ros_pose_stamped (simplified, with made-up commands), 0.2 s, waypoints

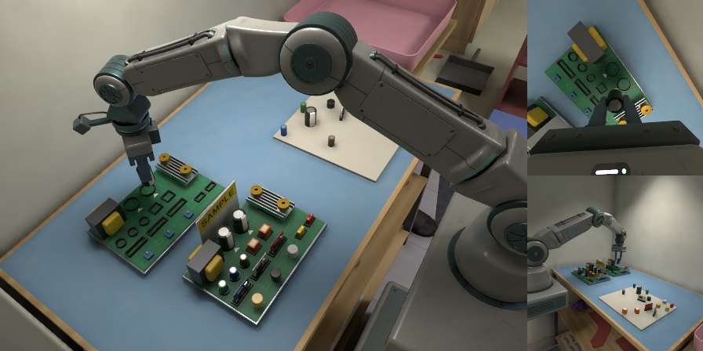R 735 155 107, 5 7 -100, 81 -59 0, 28. Base. Camera 164 503 774, 39 -52 -76, -84 -54 -6
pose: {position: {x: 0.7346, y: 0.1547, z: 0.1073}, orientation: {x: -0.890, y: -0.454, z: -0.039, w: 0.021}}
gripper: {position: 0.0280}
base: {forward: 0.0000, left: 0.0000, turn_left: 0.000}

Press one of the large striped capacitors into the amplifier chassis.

pose: {position: {x: 0.7582, y: 0.1891, z: 0.0900}, orientation: {x: -0.883, y: -0.468, z: -0.040, w: 0.021}}
gripper: {position: 0.0010}
base: {forward: 0.0002, left: 0.0000, turn_left: 0.000}
